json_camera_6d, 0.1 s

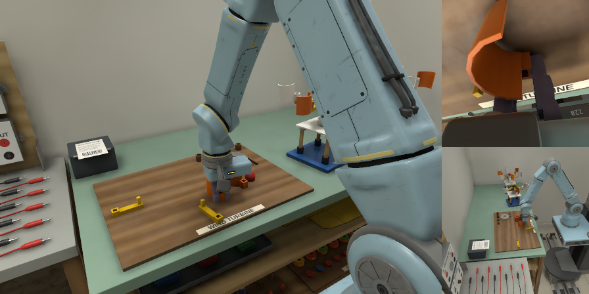R -6 116 681, 2 91 41, 93 -17 32, 15. Base. Camera 417, -3 -91 -42
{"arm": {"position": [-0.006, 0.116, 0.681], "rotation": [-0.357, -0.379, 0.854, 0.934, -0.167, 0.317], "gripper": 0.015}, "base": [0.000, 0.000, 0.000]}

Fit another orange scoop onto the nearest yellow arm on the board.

{"arm": {"position": [-0.012, 0.099, 0.667], "rotation": [-0.398, -0.371, 0.839, 0.917, -0.183, 0.354], "gripper": 0.008}, "base": [0.000, 0.000, 0.000]}
